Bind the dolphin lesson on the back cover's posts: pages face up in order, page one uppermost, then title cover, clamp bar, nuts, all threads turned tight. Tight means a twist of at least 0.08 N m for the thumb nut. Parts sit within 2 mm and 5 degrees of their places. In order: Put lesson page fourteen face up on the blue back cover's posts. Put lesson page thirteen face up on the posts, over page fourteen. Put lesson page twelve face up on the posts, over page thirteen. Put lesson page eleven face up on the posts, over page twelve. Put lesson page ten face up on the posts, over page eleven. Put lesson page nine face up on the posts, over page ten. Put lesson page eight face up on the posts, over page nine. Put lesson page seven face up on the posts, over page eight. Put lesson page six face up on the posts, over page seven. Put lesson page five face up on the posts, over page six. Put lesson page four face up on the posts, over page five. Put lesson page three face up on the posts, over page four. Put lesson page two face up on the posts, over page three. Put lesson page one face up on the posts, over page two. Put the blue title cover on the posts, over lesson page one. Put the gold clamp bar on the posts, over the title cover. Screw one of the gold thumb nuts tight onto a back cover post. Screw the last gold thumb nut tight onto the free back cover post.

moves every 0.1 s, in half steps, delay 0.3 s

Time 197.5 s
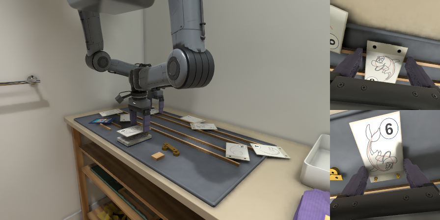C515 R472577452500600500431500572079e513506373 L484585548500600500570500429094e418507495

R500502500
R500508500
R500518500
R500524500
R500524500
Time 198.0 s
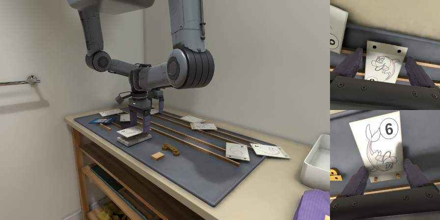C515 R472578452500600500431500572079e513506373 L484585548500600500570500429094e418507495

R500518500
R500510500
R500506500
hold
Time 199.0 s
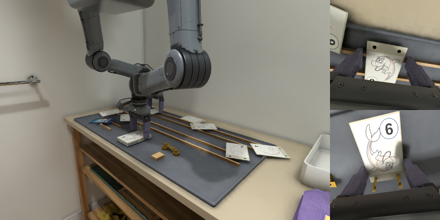C515 R472584452500600500431500572079e511506374 L484585548500600500570500429094e418507495

hold
hold
hold
R498482499
R500464500500498500500
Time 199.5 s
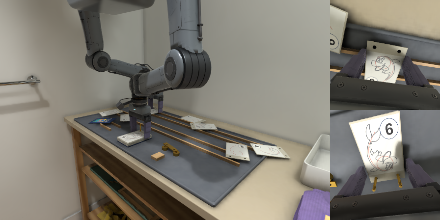C515 R472584452500600500431500572087e511506374 L484585548500600500570500429079e418507495

R511446504500490500500
R525436508500478500507
R545454516500460500500
R563480525500444500500 L500500500
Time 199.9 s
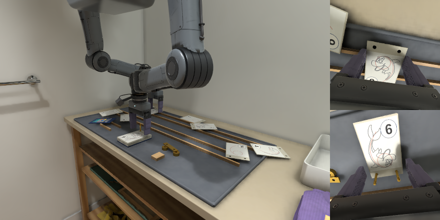C515 R473577452500600500428500570087e513506372 L484585548500600500570500429079e418507495

R571494528500438500500 L500486500
R571498528500438500500 L500468496
R571500528500438500500 L496448477
R571500528498438499500 L492438454
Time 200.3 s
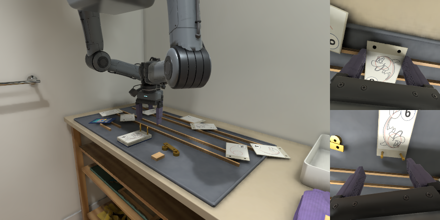C515 R487570458500600500405500532094e509506370 L484583548500600500570500429079e418507494

R570502525498436499500 L487454428
R571500528500436500500 L484474410
R571500528501438498500 L481490400
R571500528501438498500 L483498397
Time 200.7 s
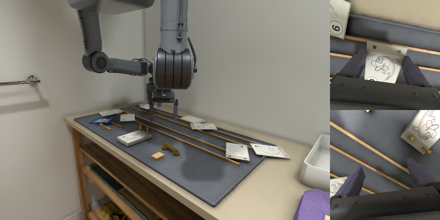C515 R503570464499600499401499483094e501507374 L482572536500600501570500429079e417509482

R573502528500438500500 L484500399
R571504528500438500500 L484500399
R571504528500438500500 L484502399
R571506528500438500500 L484502399
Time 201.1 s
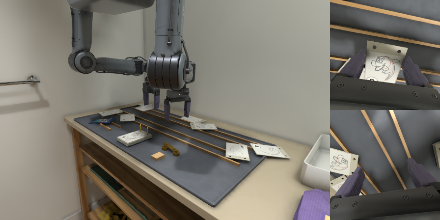C515 R517570470500600500417500444094e500508385 L479571516500600501570501429079e404507472

R571506528500438500500 L484500399
R571506528501438498500 L484500399
R571504528501438498500e565490549 L484502399
R566502524500444500500e566486545 L484502399
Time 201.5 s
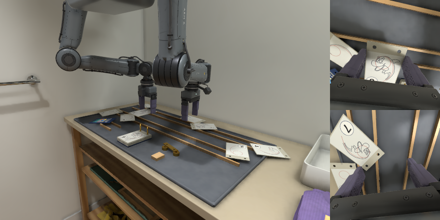C515 R533572476500600499453499412094e506509397 L475571493500600501570501429079e390504474

R550500520500458500500e552488531 L486500400
R530502512500474500500 L484502397
R513502505500488500500 L482502398
L483502407
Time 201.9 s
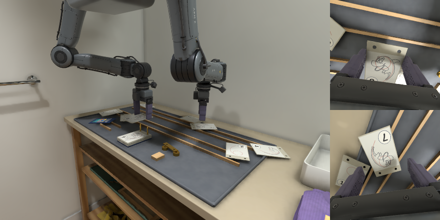C515 R547572482500600500493500400094e519506406 L472572470500600501570501429079e385502486

L488500431
L493500457
L495500479
L498500493
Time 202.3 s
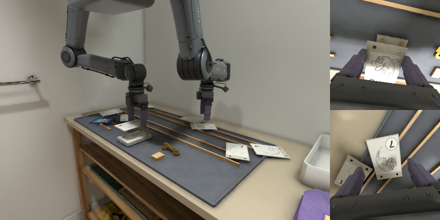C515 R549573482500600500499500400094e521505407 L468572450500600501570501429079e391504494

hold
L502500501
hold
hold
R492508499 L510500508
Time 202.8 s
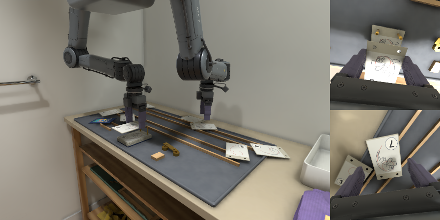C515 R548573482500600500499500400094e521505407 L468572448500600500570500429079e392504494

R482516497 L518500515
R475524497 L517504517
R470528499 L513506516
R472530500 L508506512
R477530499 L505508504
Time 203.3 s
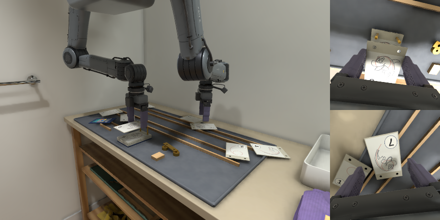C515 R546575482500600500498500400094e522506405 L470572450500600500570500429079e393504492

R486528499 L502510501
R494524500 L502512501
R499518502 L500518500
R500514500 L500518500
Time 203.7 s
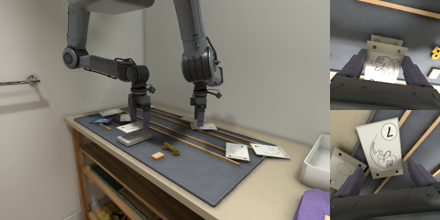C515 R540582482500600500499500400094e525505402 L472574452500600500570500429079e393505492

R500508500 L500512500498502499500
R501504498
L498500499500500500500
hold
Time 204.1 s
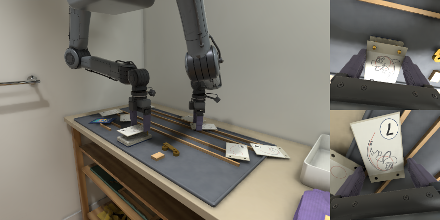C515 R540585482500600500499500400093e527505402 L472577452500600500570500429079e395505493

hold
hold
hold
hold
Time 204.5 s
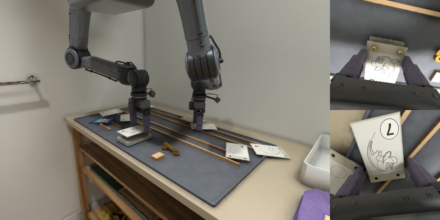C515 R540585482500600500499500400093e527505402 L471578452500600500570500428079e395505494

hold
L501500498
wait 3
L500508500e495500496
L500516500e499500497
L500520500e507500505
L501522503
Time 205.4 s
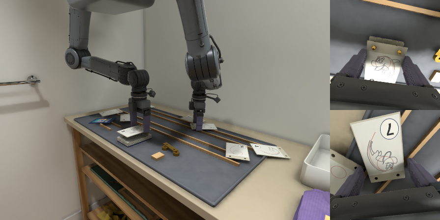C515 R540585482500600500499500400093e526505402 L472578452500600500570500428079e394505493

L500518500
L499510497
L501504498
hold
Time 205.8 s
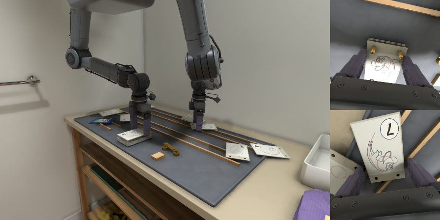C515 R540585482500600500499500400093e527505402 L472583452500600500570500428079e396505494

hold
R501504498500500500477 L498500499500500500510
L498500499500500500508
hold
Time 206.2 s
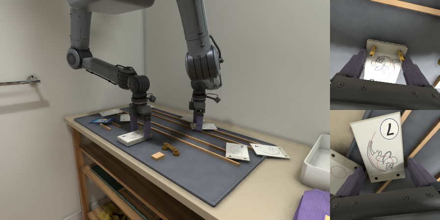C515 R540585482500600500499500400093e527505402 L472583451500600500570500428079e396505494

hold
hold
hold
hold
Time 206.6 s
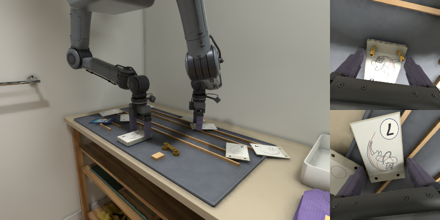C515 R540585482500600500499500400079e527505402 L472583451500600500570500428087e396505494

hold
L500484500
L501464503
L500446517500496500500
R500500500 L498438538500488500507
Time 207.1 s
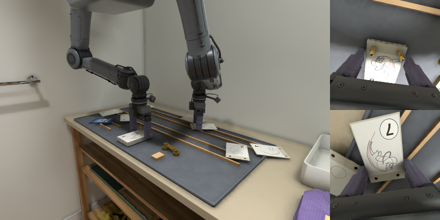C515 R540585482500600500499500400079e526505402 L472582451500600500570500428087e396505494

R500486500 L495456567500480500500
R498466499 L496482593500474500500
R489440500500506500500 L495496606502470501500
R481424495500516500500 L495500606502468501500
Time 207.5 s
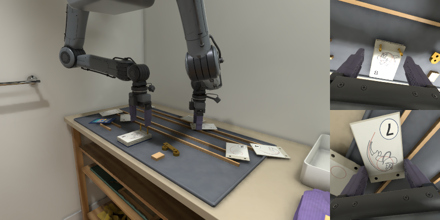C515 R540583482500600500499500400079e526505402 L471570463500600500577499437094e387503489

R460446480498536499500 L495500606500470500500
R438476465497554501500 L495500606500470500500
R427492461498562499500 L496500604502470501500
R428498463500564500500 L497500606502468501500
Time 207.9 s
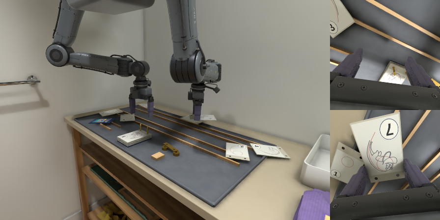C515 R535571480500600501484501401079e510508402 L470570484500600499589500454094e382501475

R430502466500564500500 L498500609502468501500
R428502465500564500500 L497502606500470500500
R428500465500564500500 L497500606501470498500
R430500466500562500500 L498500604503470499500
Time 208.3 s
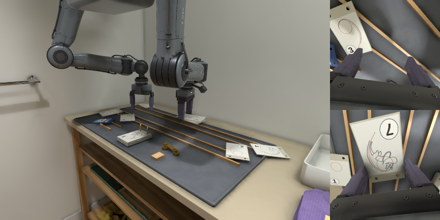C515 R517570470500600500435500424079e500509389 L468570510500600499598500479094e391503464

R427502467499562502500 L497502606502470501500
R427502467501564503500 L497502606502470501500
R428502465500564500500 L498502604500468500500
R430504464500562500500 L495504606500468500500
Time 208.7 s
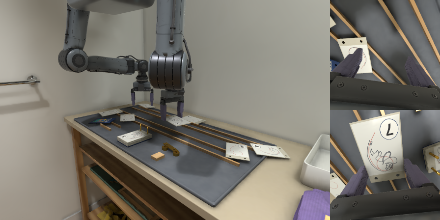C515 R501570462500600500407500465079e501507376 L466570533500600499600500503094e406507466

R431504467500562500500 L497504606502470501500
R429504468500564500500 L495504606502470501500
R427504467500564500500 L495504606502470501500
R428506465500564500500 L496504604502470501500
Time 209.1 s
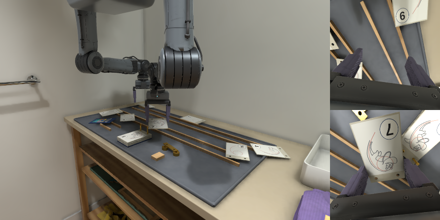C515 R485571454500600500401500513079e508505369 L465571557500600499596500526094e417509479

R430504466501562503500 L494504603500472500500
R435502468501558503500 L495502595500474500500
R449502476500544500500 L498500572502480501500
R468502483498528499500 L498500544502486501500
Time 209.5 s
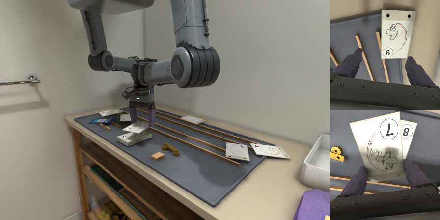C515 R471572448500600500415500553079e517505370 L464572577500600499589500545094e424506498

R484500492 L499500519
R495500496
R500500500500500500500 L500500500
hold
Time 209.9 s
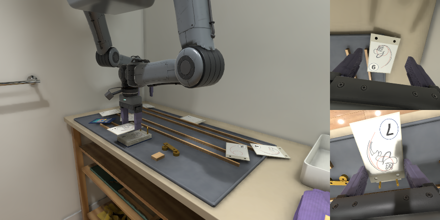C515 R463572444500600500430500572079e519505373 L463572589500600500583501555094e427503508

R503500503 L500502500
R518500515 L498516499497500503500
R533500530 L499532497493500506500e511492517
R538504534 L501538498493502508500e514490525
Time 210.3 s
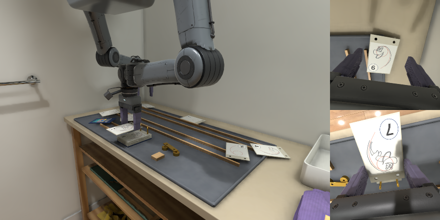C515 R463572444500600500430500572079e519505373 L463573589500600500584500555094e426503508

R534506528 L501542496492504510500
R521506517 L496540499495502507500
R508506507 L496534499
R501510503 L498524495
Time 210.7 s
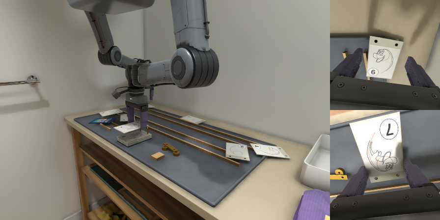C515 R471573451500600500430500572079e514506372 L463582588493600494584509553094e429501513

R500514500 L499514497498500499500
R500518500 L500506500
R500518500 L501502503
R500512500
